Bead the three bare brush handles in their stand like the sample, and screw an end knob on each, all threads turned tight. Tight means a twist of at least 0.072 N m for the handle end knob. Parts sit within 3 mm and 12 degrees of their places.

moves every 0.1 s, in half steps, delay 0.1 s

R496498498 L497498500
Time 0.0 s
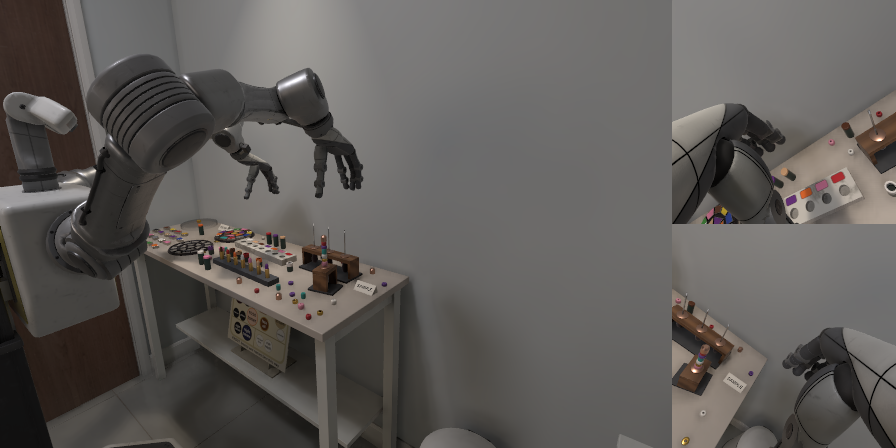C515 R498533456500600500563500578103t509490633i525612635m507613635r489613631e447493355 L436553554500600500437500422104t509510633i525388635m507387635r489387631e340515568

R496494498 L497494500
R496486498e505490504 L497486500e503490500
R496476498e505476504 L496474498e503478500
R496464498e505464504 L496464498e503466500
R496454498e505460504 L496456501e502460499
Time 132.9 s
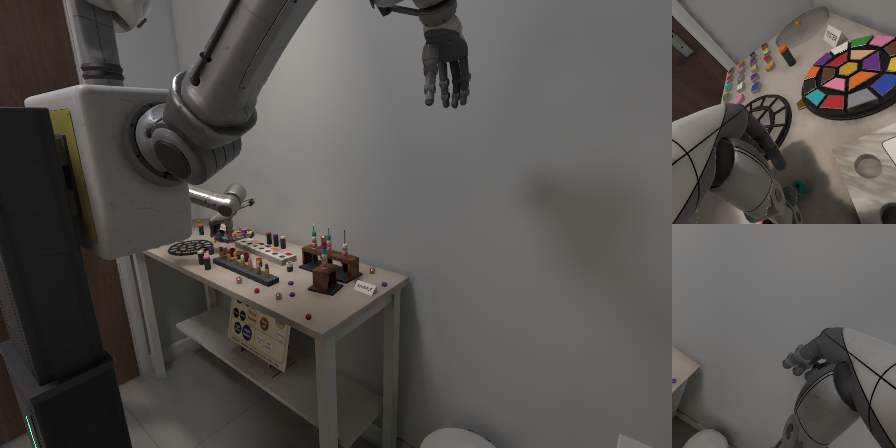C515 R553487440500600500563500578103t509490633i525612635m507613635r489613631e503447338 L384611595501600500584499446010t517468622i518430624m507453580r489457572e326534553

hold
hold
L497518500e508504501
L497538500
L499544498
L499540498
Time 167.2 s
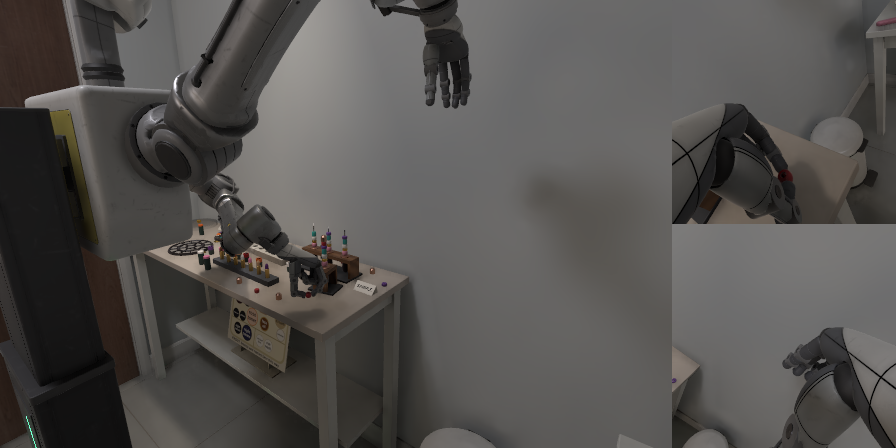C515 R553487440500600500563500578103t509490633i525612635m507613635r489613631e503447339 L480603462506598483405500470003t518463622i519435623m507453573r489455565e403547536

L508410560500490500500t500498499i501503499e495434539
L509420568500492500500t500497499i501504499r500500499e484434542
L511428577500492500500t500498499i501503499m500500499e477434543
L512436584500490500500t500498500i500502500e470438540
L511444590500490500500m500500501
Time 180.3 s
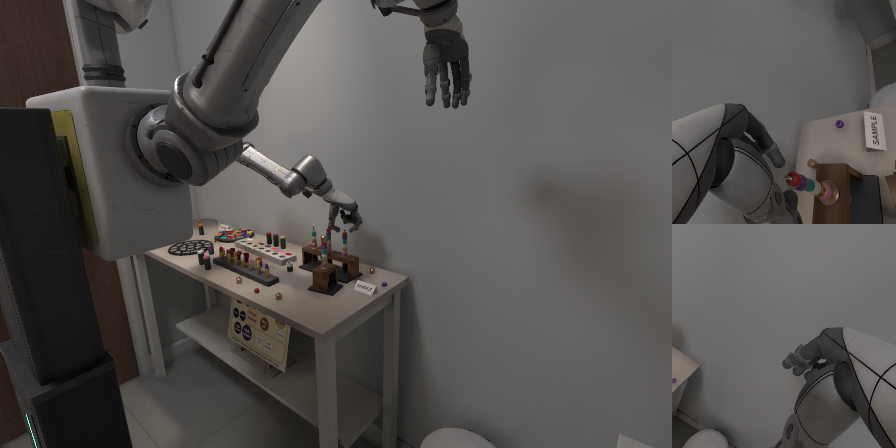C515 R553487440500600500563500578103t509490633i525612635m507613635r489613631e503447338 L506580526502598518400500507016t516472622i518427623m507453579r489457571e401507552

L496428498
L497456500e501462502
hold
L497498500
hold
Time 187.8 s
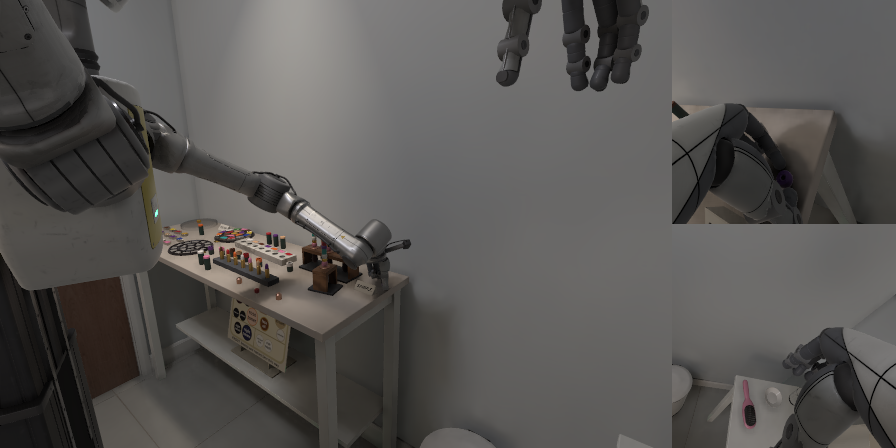C515 R550487338500600500591500541103t509490633i525612635m507613635r489613631e459446271 L536620505518598501506500400012t516469622i518429624m507453581r489456571e449544510

Lt501495500i501505500
hold
Lt501495500i501505500
Lt501495500i500504500
Lt500499500i500502500
Lt500498499i500502499m500500499r500500499
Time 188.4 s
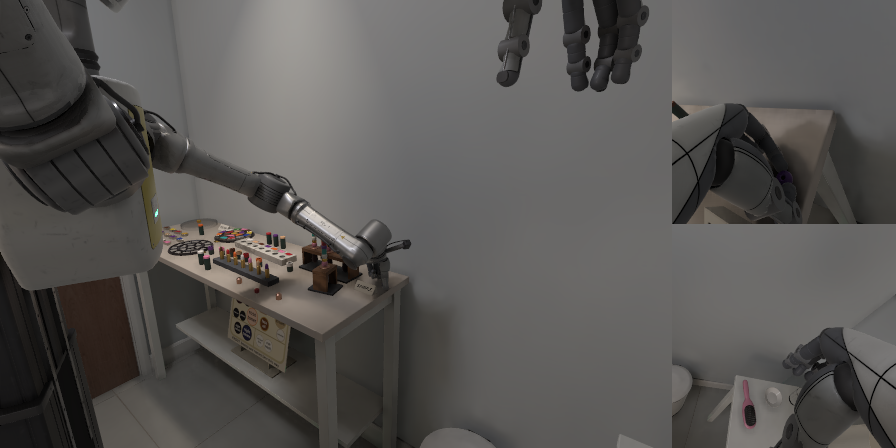C515 R550487338500600500591500541103t509490633i525612635m507613635r489613631e459446271 L536620505518598501506500400004t517464622i519434623m507453581r489456571e449544509

Lt500498499m500500497r500500497
Lt500497499i500503499m500500496
Lr500500497
L497498500m500500497r500500497
hold
Lm500500497r500499498
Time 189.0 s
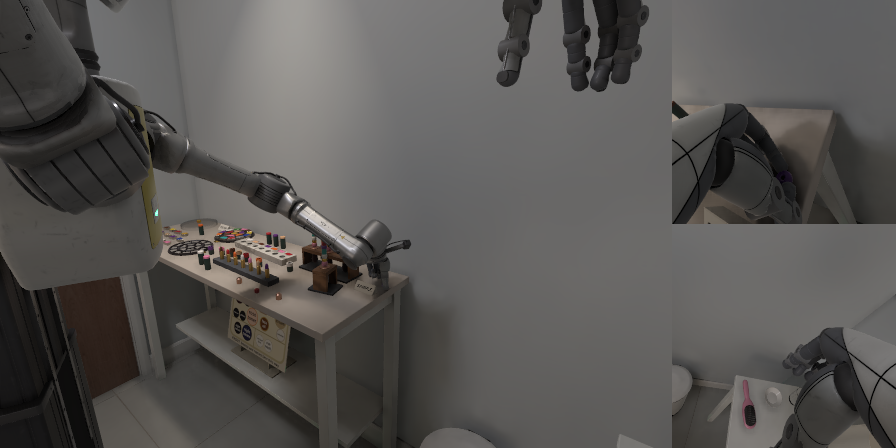C515 R550487338500600500591500541103t509490633i525612635m507613635r489613631e459446271 L536620505518598501506500400004t517464622i519435623m507453576r489456567e449544509

Lm500499498r500499498
Lr500499499
L497496502
L497488502
L497478500e505484506
L497474500
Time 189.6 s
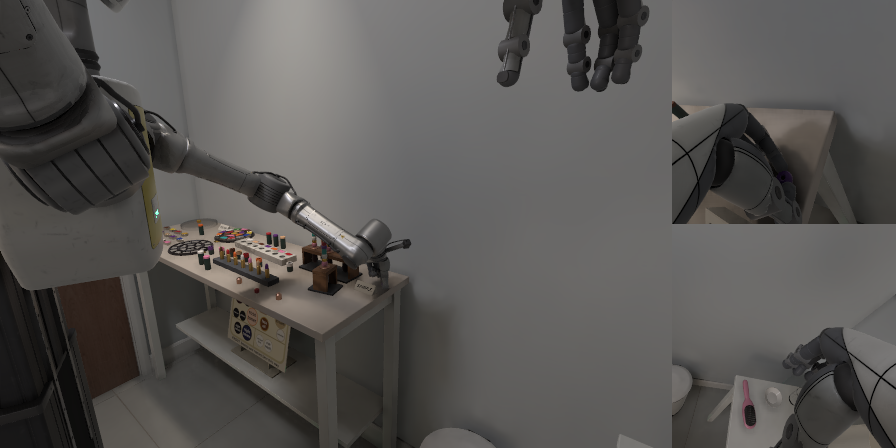C515 R550487338500600500591500541103t509490633i525612635m507613635r489613631e459446271 L536620505518598501506500400004t517464622i519435623m507452573r489455565e449544510

L498472501
L498472501
L497474502
L496484501
hold
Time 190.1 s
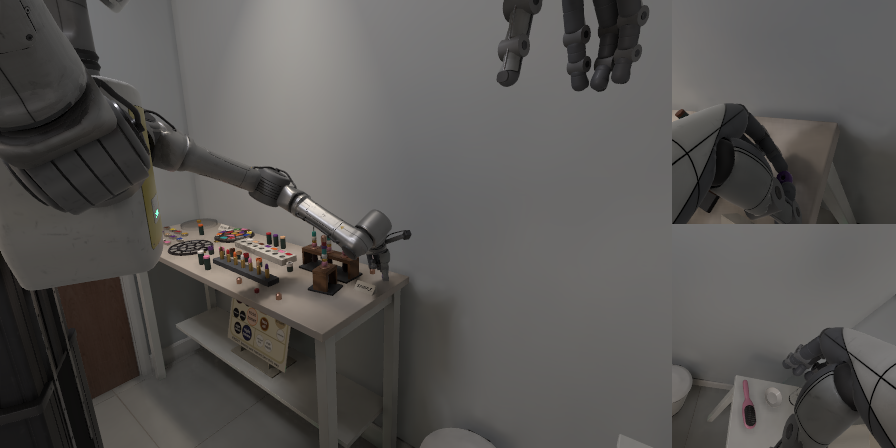C515 R550487338500600500591500541103t509490633i525612635m507613635r489613631e459446271 L536613505518598501506500400004t517464622i519435623m507452573r489455565e449540513

hold
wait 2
L497472502500502500500
L494442505500506500500
L484416512500508500500e489454538
L473406518498508501500e479446549
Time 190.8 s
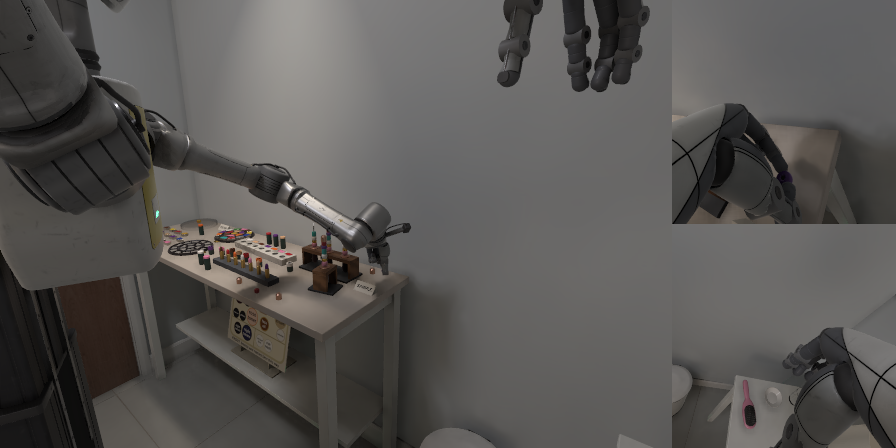C515 R550487338500600500591500541103t509490633i525612635m507613635r489613631e459446271 L536607506518598501504500400004t517464622i519435623m507452573r489455565e448537515

L462404529498508501500e464448555
L451412538500508500500e454448558
L440424546500508500500
L430436553498508501500t499497500
L422448559498508501500t499497500
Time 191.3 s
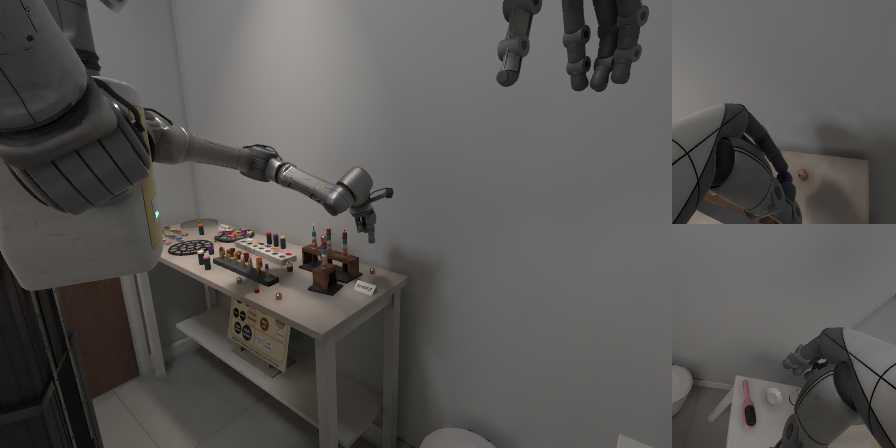C515 R550487338500600500591500541103t509490633i525612635m507613635r489613631e459446271 L525584513518598500496500400004t517464622i519435623m507452573r489455565e437524530

L419458562501510502500t499497499
L417470563501510502500t500497499i501504499m500500499e408460548
L413478564498508501500t500496499e402458542
L413486564498508501500t499497499r500500499e398462535
L413494564498508501500t499497499e399466526
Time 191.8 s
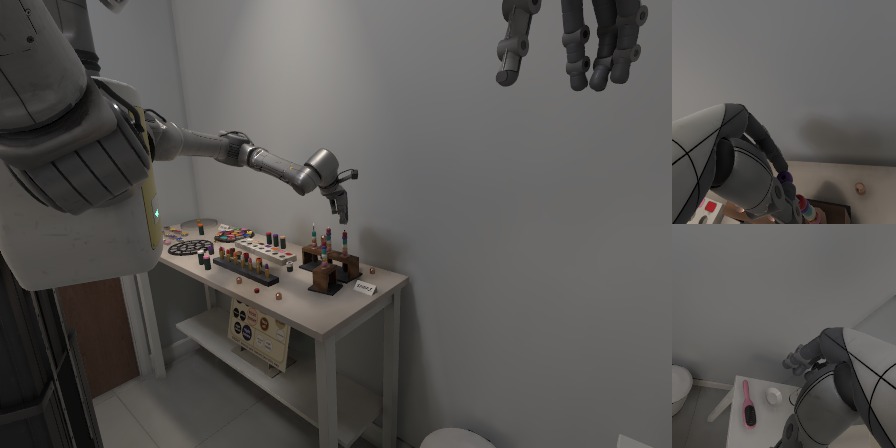C515 R550487338500600500591500541103t509490633i525612635m507613635r489613631e459447270 L504574529518598498488500401004t517464622i519435624m507452573r489455565e413513544

L414502566500508500500t499497499e399468519
L417508563500506500500t499496499e404466513
L429518552500504500500t499496499
L446524538t499496499
L472516519t499497499
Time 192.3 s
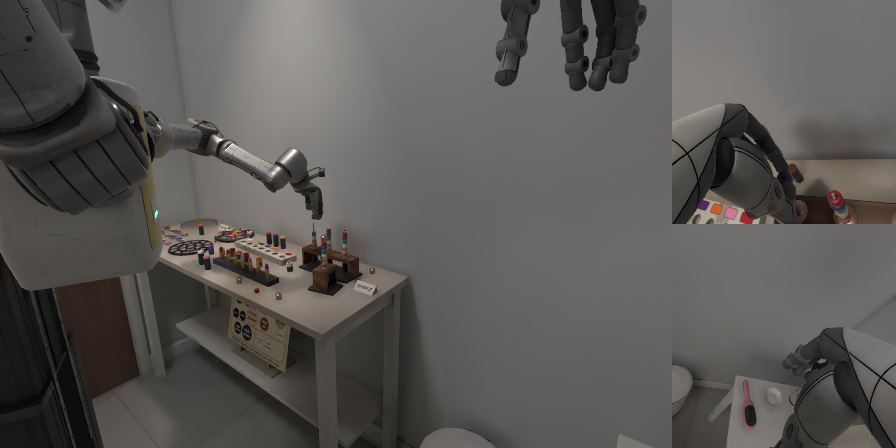C515 R550486338500600500591500541103t509490633i525612635m507613635r489613631e459447271 L483575546517598497482500402004t517464622i519435624m507452572r489455564e387505549

Lt499497499i500503499r500500501
Lt499497499m500500501
L499498498t499497499
Lt499497499
L497506500t499497499
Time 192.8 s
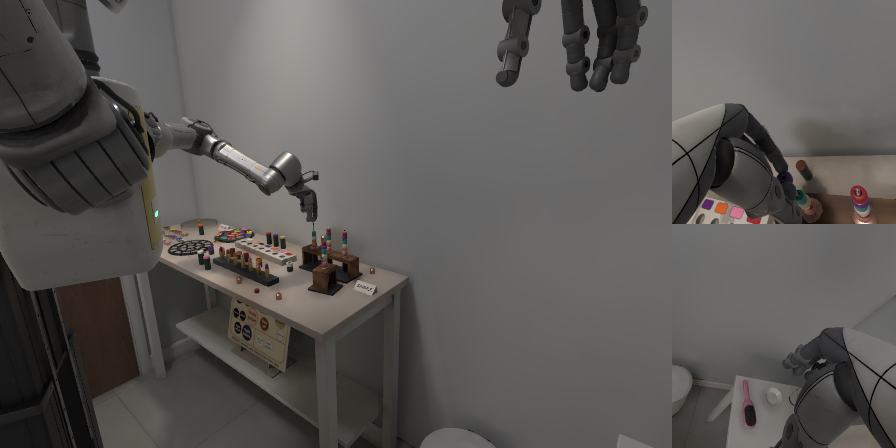C515 R550487338500600500591500541103t509490633i525612635m507613635r489613631e459447271 L480578548517598497482500402004t517464622i518435624m507452573r489455565e383504549

L499514498t499497499
L499520498t499497499
L499524498t499497499
L497532500t499497499
L497534500t499498500
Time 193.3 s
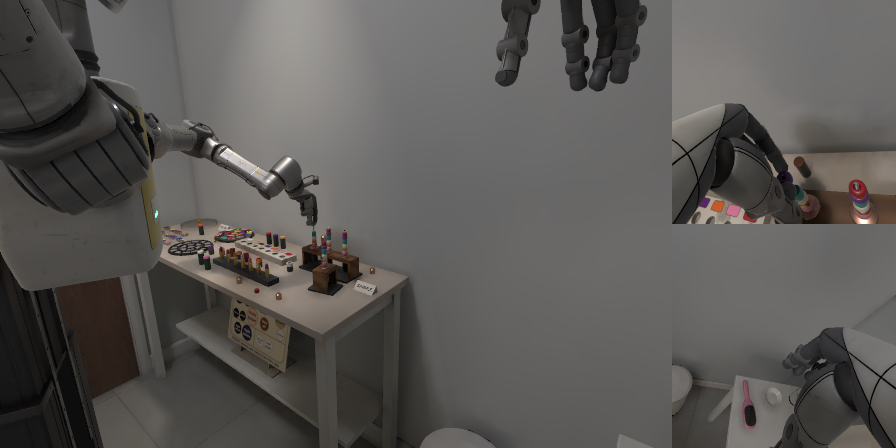C515 R550487338500600500591500541103t509490633i525612635m507613635r489613631e459447271 L480582548517598497482500402004t517464622i518435624m507452573r489455565e384507549

L497524500t500499500i500501500
Lt500501500i500499500
hold
L499498498t500501500i500499500
Lt500501500i500499500
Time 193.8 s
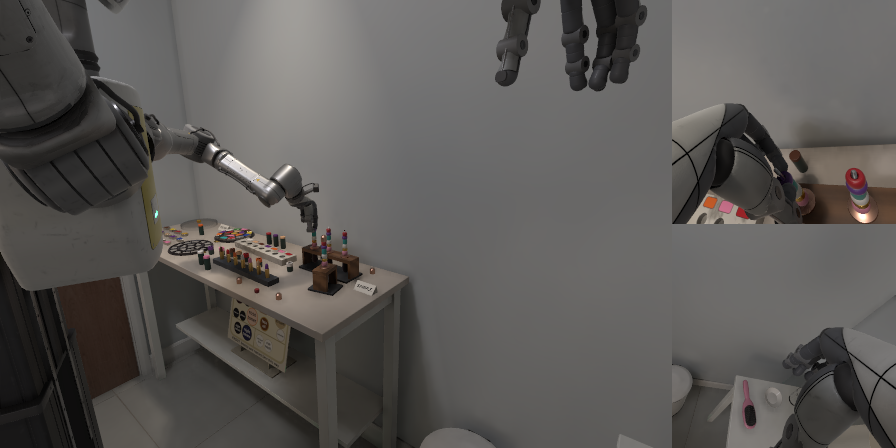C515 R550487338500600500591500541103t509490633i525612635m507613635r489613631e459447271 L479587548517598497482500402006t517465623i518434624m507452573r489455565e384510549

Lt500503500i500497500
Lt499506500i499493500m500500502r500501502
Lt499506500m500501504r500501504
Lm499501505r500501505
Lm499500504
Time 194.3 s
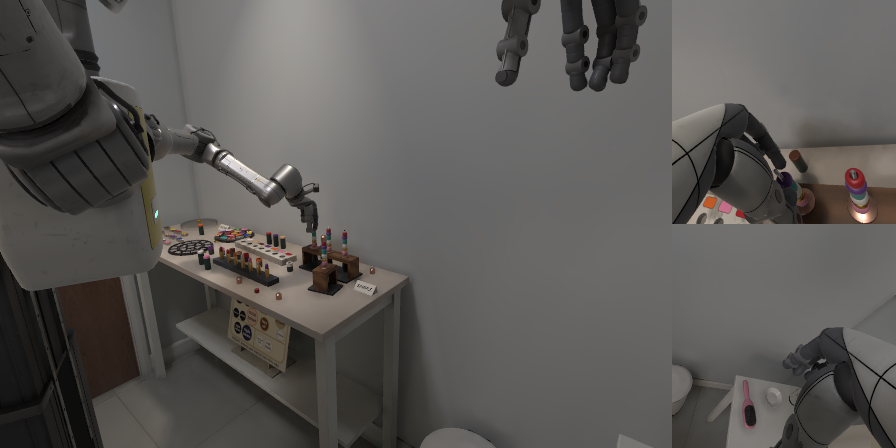C515 R550487338500600500591500541103t509490633i525612635m507613635r489613631e459447271 L480587548517598497482500402014t516470623i518428624m507453575r489456567e384510549

L497492500m500500503r500500502
L497466500r500500501
L495442496500502500500m500500501e497462502
L481446479500514500500
L465468464500526500500
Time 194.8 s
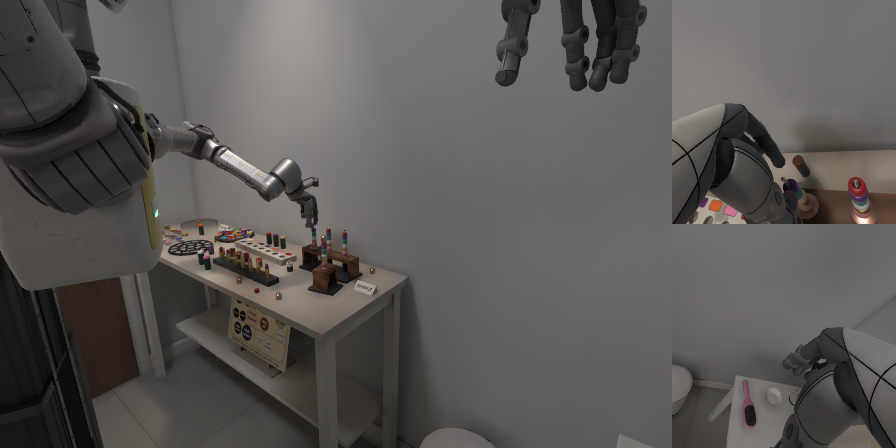C515 R550487338500600500591500541103t509490633i525612635m507613635r489613631e459447271 L479581548517598497481500402016t516472623i517427624m507453580r489457571e383506549

L454494452500534500500
L448510449500538500500
L450520448498538501500
L451524449497538500500
L451528449499538498500
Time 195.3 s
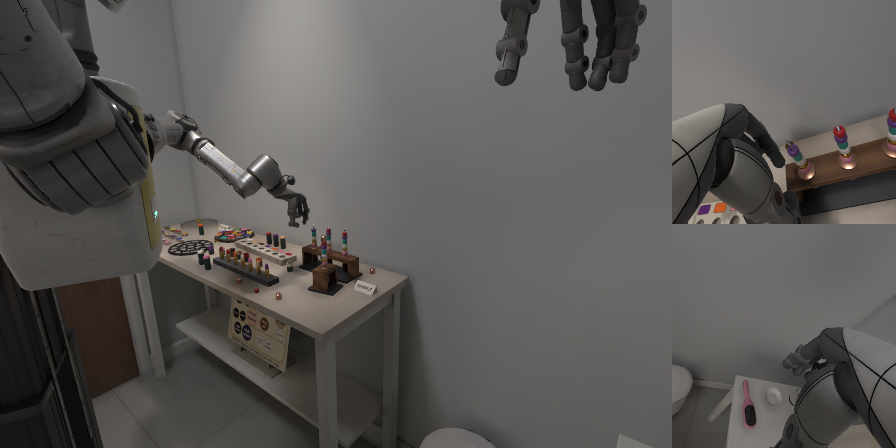C515 R550486338500600500591500541103t509490633i525612635m507613635r489613631e459447271 L468579536515599492453500412016t516472623i517427624m507453580r489457571e370499548

L450530448500538500500
L451532449498536501500
L452532451497536500500
L452534451497538500500
L455536451500538500500
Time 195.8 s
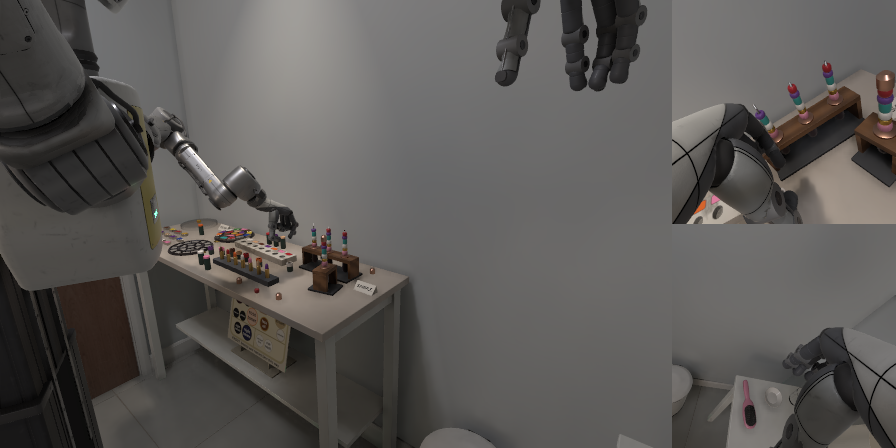C515 R550487338500600500591500541103t509490633i525612635m507613635r489613631e459447271 L456587522512599488426500432016t516472623i517427624m507453580r489457571e360497546

L456538453500538500500
L456540453497538500500e488502497
L456544456497538500500
L459546456498538501500
L460550458500536500500
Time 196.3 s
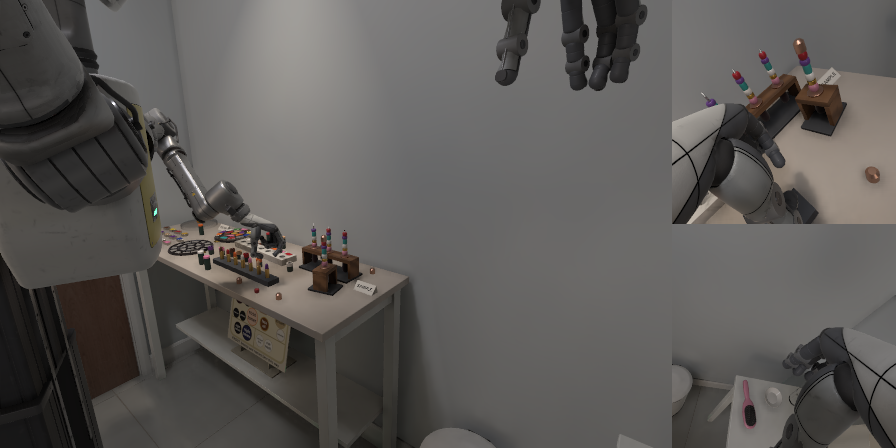C515 R550486338500600500591500541103t509490633i525612635m507613635r489613631e459446271 L444597510507598484407501462016t516472623i517427624m507453580r489457571e355498545

L464554462500532500500
L470558467498522501500
L479556479
L489536488
hold
